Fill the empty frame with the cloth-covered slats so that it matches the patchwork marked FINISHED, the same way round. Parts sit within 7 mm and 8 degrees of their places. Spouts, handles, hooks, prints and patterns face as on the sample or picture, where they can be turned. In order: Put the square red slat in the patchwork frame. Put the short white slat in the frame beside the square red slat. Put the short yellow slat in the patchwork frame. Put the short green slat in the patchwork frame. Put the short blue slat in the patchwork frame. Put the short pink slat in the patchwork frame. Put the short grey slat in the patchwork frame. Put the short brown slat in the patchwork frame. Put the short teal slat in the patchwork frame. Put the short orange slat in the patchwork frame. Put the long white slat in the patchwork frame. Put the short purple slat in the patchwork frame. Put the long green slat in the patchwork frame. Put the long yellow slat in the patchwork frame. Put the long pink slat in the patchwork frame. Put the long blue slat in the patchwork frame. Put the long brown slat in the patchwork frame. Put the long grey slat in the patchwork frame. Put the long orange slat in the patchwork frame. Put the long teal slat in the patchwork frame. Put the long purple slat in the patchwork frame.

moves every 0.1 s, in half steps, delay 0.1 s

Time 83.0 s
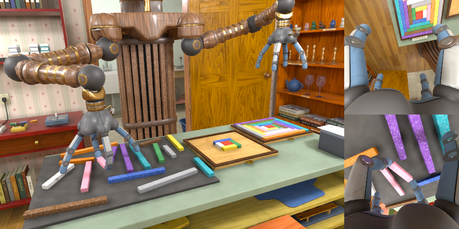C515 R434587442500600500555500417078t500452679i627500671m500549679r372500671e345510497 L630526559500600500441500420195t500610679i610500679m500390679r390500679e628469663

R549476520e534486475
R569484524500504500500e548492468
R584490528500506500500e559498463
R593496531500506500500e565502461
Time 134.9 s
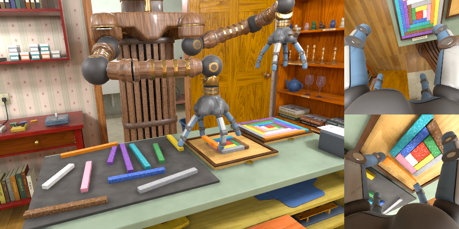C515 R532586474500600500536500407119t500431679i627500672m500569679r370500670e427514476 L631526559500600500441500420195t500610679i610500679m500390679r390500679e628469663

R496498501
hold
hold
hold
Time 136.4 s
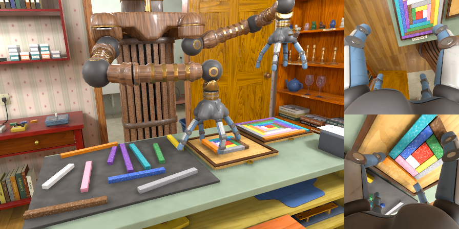C515 R531591474499600500535500406119t500431679i627500672m500569679r370500670e427517477 L631526559500600500441500420195t500610679i610500679m500390679r390500679e628469663

R499504503
R499502503
hold
R498500501500500500500
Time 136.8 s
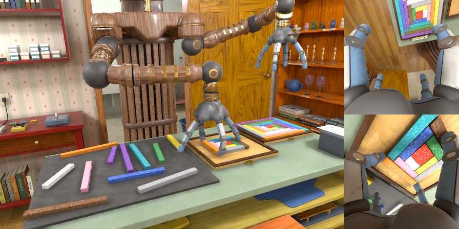C515 R532592474500600500535500406119t500431679i627500671m500569679r370500670e427518477 L631526559500600500441500420195t500610679i610500679m500390679r390500679e628469663

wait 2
Rt500504500m500495500r501500500
R498500501t500501500m500498500
Rt500499500m500501500r499500500
Rt500499500m500501500
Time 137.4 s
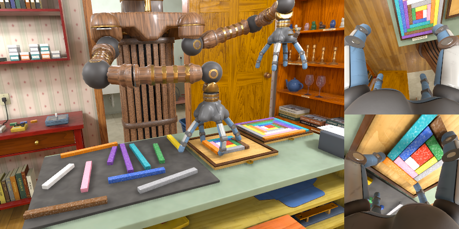C515 R532592474500600500535500406120t500430679i627500671m500570679r371500670e427518477 L631526559500600500441500420195t500610679i610500679m500390679r390500679e628469663

R497500502t500498500m500502500
Rt500497500m500503500
Rt500495500i504500498m500506500r496500497
R498500501t500490500i507500496m500510500r491500493
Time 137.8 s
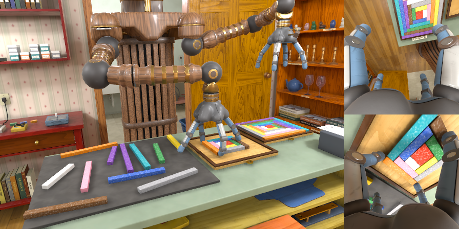C515 R532592474501600500535500406126t500427679i627500671m500573679r369500670e427518477 L631526559500600500441500420195t500610679i610500679m500390679r390500679e628469663

Rt500487500i513500490m500514500r491500493
Ri516500487
Ri511500491r494500495
Rr495500496
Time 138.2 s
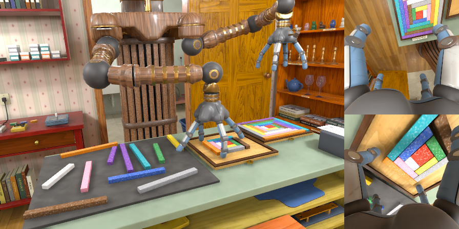C515 R532592474500600500535500406153t500414679i643500660m500586679r364500666e427518477 L631526559500600500441500420195t500610679i610500679m500390679r390500679e628469663

Rr495500496
Rr495500496
Rr495500496
Ri501500499r495500495
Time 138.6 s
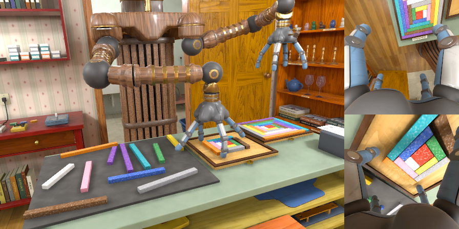C515 R532592474500600500535500406154t500413679i645500658m500587679r358500662e427518477 L631526559500600500441500420195t500610679i610500679m500390679r390500679e628469663

hold
R497494502r495500496
R497488502r495500496e506488498
R498478501
R496468501r498500498
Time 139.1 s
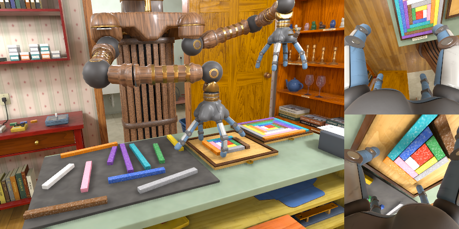C515 R532591474500600500535500406154t500413679i646500657m500587679r356500660e427517477 L631526559500600500441500420195t500610679i610500679m500390679r390500679e628469663

R483464497
R471464493500502500500
R452472486500506500500
R432480481500508500500e441490494
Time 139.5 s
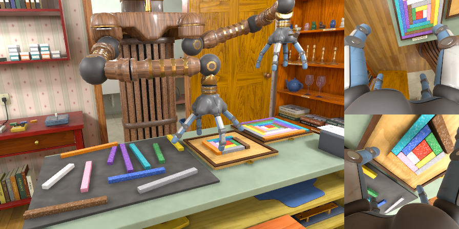C515 R529584473500600500534500406154t500413679i646500657m500587679r354500658e424514476 L631526559500600500441500420195t500610679i610500679m500390679r390500679e628469663

R414488476502510499500e423496496
R403492471500512500500e413500500
R395496469501512502500e411500504
R392498469501512502500e407502509
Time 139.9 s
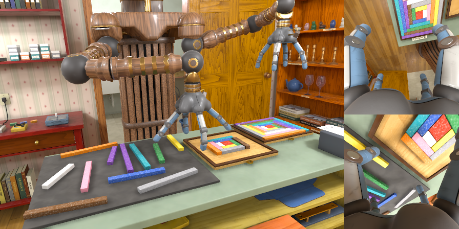C515 R512582468501600500527500404154t500413679i646500657m500587679r354500658e407513475 L630526559500600500441500420195t500610679i610500679m500390679r390500679e628469663

R391498467500512500500e406504515
R391498467500512500500e407502519
R391498467501512502500e414500522
R392500469501512502500e416498525
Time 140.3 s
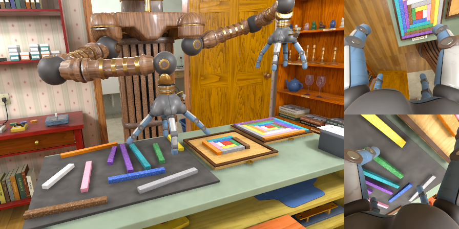C515 R488581460501600500518499402154t500413679i646500657m500587679r354500658e385513478 L631526559500600500441500420195t500610679i610500679m500390679r390500679e628469663

R392500469501512502500e416498530
R391498467501512502500e423502533
R391498467500512500500e427500535
R392500469498512501500e425498539
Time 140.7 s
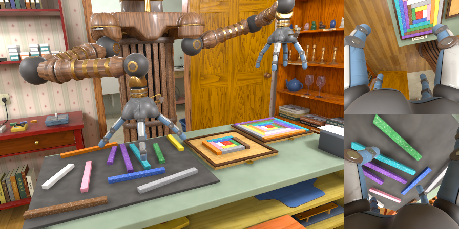C515 R465581453500600500509500400154t500413679i646500657m500587679r354500658e365513485 L631526559500600500441500420195t500610679i610500679m500390679r390500679e628469663

R392500469498512501500e432496539
R391500467501512502500e439498539
R391500467501512502500e442496539
R392502469500512500500e446500541
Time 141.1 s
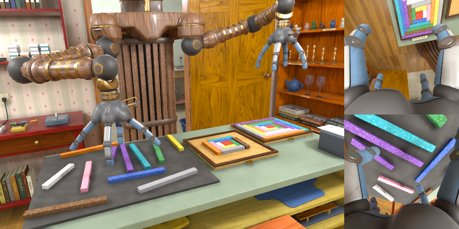C515 R441581445500600500500500400154t500413679i646500657m500587679r354500658e349513495 L631526559500600500441500420195t500610679i610500679m500390679r390500679e628469663

R395504469498512501500e450502541
R401506471498512501500e459498535
R410510474501512502500e467500530
R419510477501512502500e475502524
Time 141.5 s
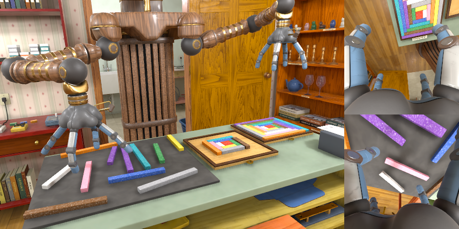C515 R419583438501600500492500400154t500413679i646500657m500587679r354500658e337513504 L630526559500600500441500420195t500610679i610500679m500390679r390500679e628469663

R432514481498512501500e480504521
R444514485498510501500
R459510489498508501500
R471508493
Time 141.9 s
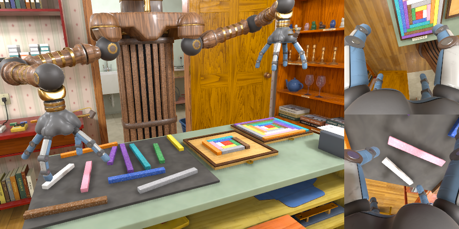C515 R404586434500600500483500401154t500413679i646500657m500587679r354500658e331513509 L630526559500600500441500420195t500610679i610500679m500390679r390500679e628469663

R482506495500502500500
R489502498500502500500
R494500502
hold
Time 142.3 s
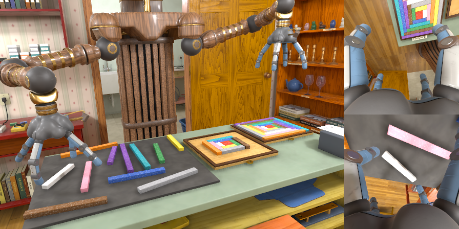C515 R399587432500600500481500402154t500413679i646500657m500587679r354500658e330515511 L630526559500600500441500420195t500610679i610500679m500390679r390500679e628469663

hold
hold
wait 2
R501498502
hold
